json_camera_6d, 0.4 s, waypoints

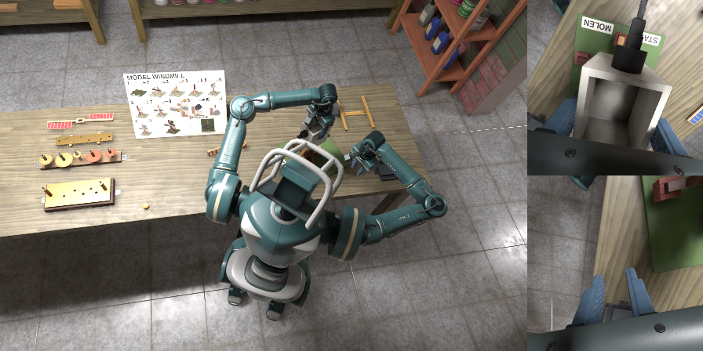R 385 -27 1521, -7 47 88, -55 -76 36, 28. L 207 -188 1473, -8 46 89, -55 -76 34, 71. Base. Camera 1472, 7 -46 -88
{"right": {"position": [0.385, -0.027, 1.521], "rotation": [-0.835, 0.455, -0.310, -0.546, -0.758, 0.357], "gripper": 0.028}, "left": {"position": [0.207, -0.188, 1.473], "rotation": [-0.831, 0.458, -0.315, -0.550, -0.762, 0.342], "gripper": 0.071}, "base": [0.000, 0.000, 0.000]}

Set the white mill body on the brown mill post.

{"right": {"position": [0.385, -0.027, 1.521], "rotation": [-0.827, 0.466, -0.314, -0.557, -0.753, 0.351], "gripper": 0.028}, "left": {"position": [0.206, -0.184, 1.479], "rotation": [-0.828, 0.463, -0.317, -0.555, -0.759, 0.340], "gripper": 0.062}, "base": [0.000, 0.000, 0.000]}
